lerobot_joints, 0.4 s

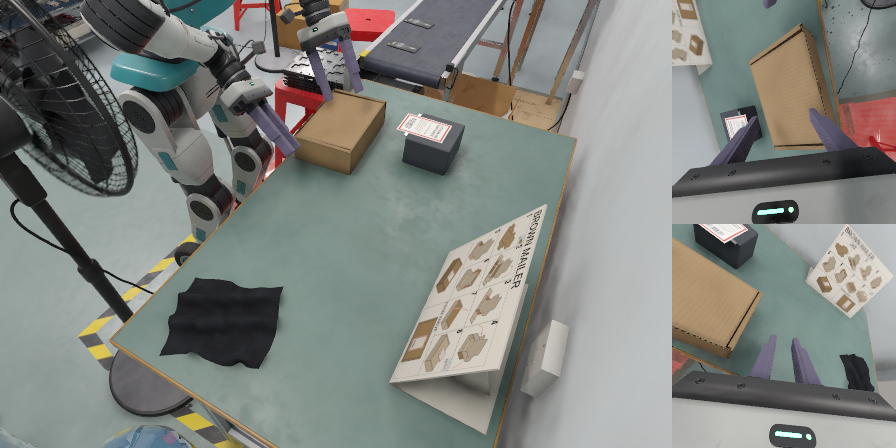R joints 80 34 -136 127 5 -91 104, 435 -208 820, 76 -17 -63, 12 -91 39, 28. L joints 60 31 -89 114 33 -69 -14, 463 18 838, 47 -27 -84, -84 16 -52, 93. Torso joints 391. Base. Camera 813 -830 1390, -26 60 -75, 92 40 0
{"right_j1.pos": 79.7, "right_j2.pos": 34.0, "right_j3.pos": -135.7, "right_j4.pos": 126.8, "right_j5.pos": 5.4, "right_j6.pos": -90.8, "right_j7.pos": 103.9, "right_grip.pos": 22, "left_j1.pos": 60.2, "left_j2.pos": 30.7, "left_j3.pos": -88.9, "left_j4.pos": 114.0, "left_j5.pos": 32.7, "left_j6.pos": -69.4, "left_j7.pos": -14.1, "left_grip.pos": 73, "t1.pos": 390.7, "forward.pos": 0.0, "left.pos": 0.0, "turn_left.pos": 0.0}

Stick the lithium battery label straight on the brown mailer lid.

{"right_j1.pos": 79.5, "right_j2.pos": 36.5, "right_j3.pos": -129.4, "right_j4.pos": 123.1, "right_j5.pos": 16.9, "right_j6.pos": -87.6, "right_j7.pos": 82.7, "right_grip.pos": 28, "left_j1.pos": 56.0, "left_j2.pos": 40.5, "left_j3.pos": -89.2, "left_j4.pos": 112.7, "left_j5.pos": 19.5, "left_j6.pos": -45.7, "left_j7.pos": -19.2, "left_grip.pos": 69, "t1.pos": 390.6, "forward.pos": 0.2, "left.pos": -0.1, "turn_left.pos": 0.0}
